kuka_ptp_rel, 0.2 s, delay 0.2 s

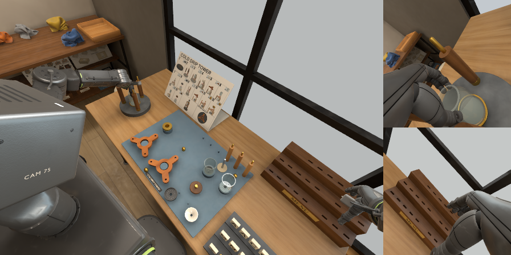R joints 128 81 -116 98 -94 65 -162, 519 -442 335, 0 0 -100, 100 0 0, 81, tips 13 -10 103, 18 89 104, 3 90 105, -11 90 102, -24 88 86. L joints 96 70 -123 75 58 -49 80, 536 580 113, 0 1 -100, -59 -81 -1, 40, tips 13 -14 104, 20 -66 105, 5 -66 105, -8 -36 47, -18 -35 43. Torso joints 757. Base. Camera 141 -205 820, 48 39 -78, 66 -75 3

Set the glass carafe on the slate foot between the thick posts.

L: GRIP(33.8)
L: SET_thumb({thumb_x -1.2, thumb_y 14.1, thumb_z 3.0})
L: SET_index({index_x 0.6, index_y -7.6, index_z 1.1})
L: SET_middle({middle_x 0.0, middle_y -7.6, middle_z 2.0})
